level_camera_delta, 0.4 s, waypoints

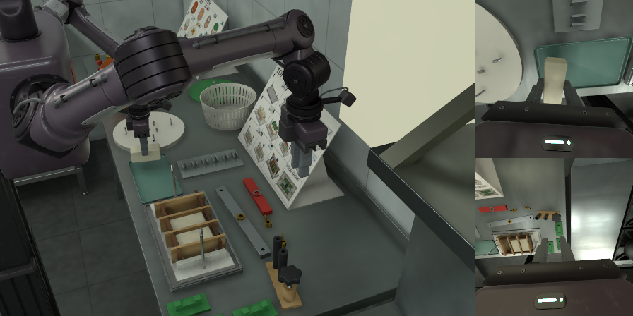R 115 616 831, 0 100 0, 35 0 -94, 24. L -318 928 1370, 0 100 -1, 17 -1 -99, 40. Base. Camera 1008, -1 58 81, 100 2 0

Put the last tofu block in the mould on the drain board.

R500500500500500500500 L533371436500495500498 B500500500
